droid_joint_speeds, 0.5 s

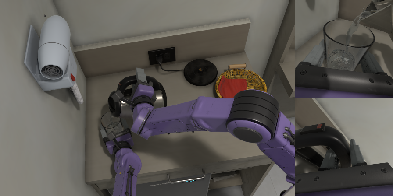R joints 143 -11 11 94 -85 -71 -89, 675 -267 265, 72 -68 -14, -23 -42 88, 29. L joints 87 -10 49 46 -20 29 131, 739 -138 47, 85 -49 -21, -50 -87 0, 76. Torso joints 629. Camera 204 147 1023, 42 -39 -82, -78 -61 -11

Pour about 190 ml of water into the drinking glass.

[-0.02, -0.03, 0.01, -0.06, 0.04, -0.04, -0.11, 0.79, 0.00, 0.00, 0.00, 0.00, 0.00, 0.00, 0.00, 0.25, 0.000]
